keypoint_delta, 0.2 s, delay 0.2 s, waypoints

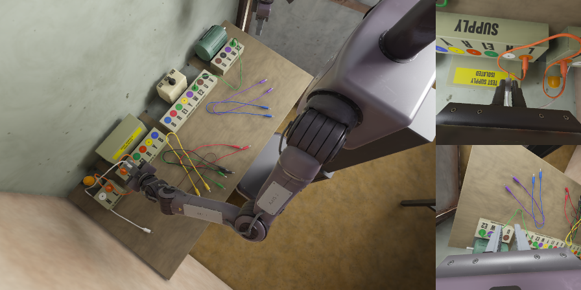R 204 848 706, -1 97 -25, -17 -25 -95, 24. L -310 997 173, -68 52 52, -60 2 -80, 12. Base. Camera 1939, 4 97 25, 100 -5 0

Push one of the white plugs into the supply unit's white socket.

R501500500499500499499500500 L493521509508502508494503489 B500500500
